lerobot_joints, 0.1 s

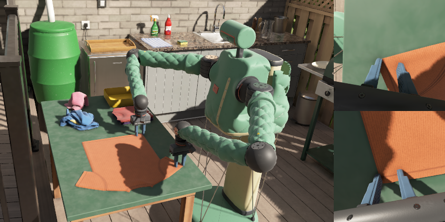R joints 86 51 -105 129 -103 78 -11, 569 -170 814, 0 0 -100, 100 0 0, 32. L joints 87 57 -109 139 -108 77 -5, 484 197 815, 0 0 -100, 100 0 0, 31. Torso joints 624. Base. Camera 1232 1521 1856, -40 -81 -44, -91 41 7
{"right_j1.pos": 86.4, "right_j2.pos": 51.2, "right_j3.pos": -104.7, "right_j4.pos": 128.7, "right_j5.pos": -103.2, "right_j6.pos": 77.5, "right_j7.pos": -10.7, "right_grip.pos": 29, "left_j1.pos": 87.5, "left_j2.pos": 56.9, "left_j3.pos": -109.2, "left_j4.pos": 139.2, "left_j5.pos": -107.7, "left_j6.pos": 77.1, "left_j7.pos": -5.4, "left_grip.pos": 28, "t1.pos": 623.5, "forward.pos": 0.0, "left.pos": 0.0, "turn_left.pos": 0.0}

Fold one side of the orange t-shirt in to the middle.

{"right_j1.pos": 86.2, "right_j2.pos": 51.2, "right_j3.pos": -104.8, "right_j4.pos": 128.5, "right_j5.pos": -103.2, "right_j6.pos": 77.4, "right_j7.pos": -10.8, "right_grip.pos": 29, "left_j1.pos": 87.3, "left_j2.pos": 56.8, "left_j3.pos": -109.2, "left_j4.pos": 139.1, "left_j5.pos": -107.9, "left_j6.pos": 77.0, "left_j7.pos": -5.4, "left_grip.pos": 28, "t1.pos": 623.0, "forward.pos": 0.0, "left.pos": 0.0, "turn_left.pos": 0.0}
